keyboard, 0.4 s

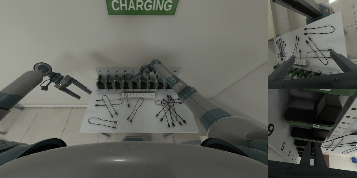R -4 671 568, -70 71 1, 0 0 -100, 11. L -363 569 328, 55 82 -15, -83 56 1, 128. Base. Head 0 56. Camera 804, 0 83 56, 100 0 0

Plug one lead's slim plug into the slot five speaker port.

R> f8 s1 x11
